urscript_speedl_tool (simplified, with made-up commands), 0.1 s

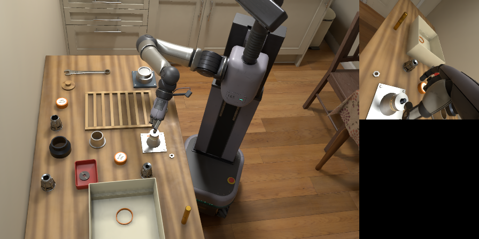R 59 1032 854, 0 100 0, -35 0 -94, 35, tips 13 7 96, 13 72 97, 5 37 63, -8 34 55. Base. Camera 1164, 10 75 65, 99 -13 0

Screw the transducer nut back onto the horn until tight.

speedl(in_tool([0.186, 0.060, -0.003, 0.01, 0.01, 0.20]), a=5)
rq_move(188)
set_thumb([0.002, 0.043, 0.005])
set_index([0.002, -0.036, 0.006])
set_middle([0.000, 0.000, 0.000])
set_ring([0.000, 0.000, 0.000])
set_base([0.000, 0.000, 0.00])
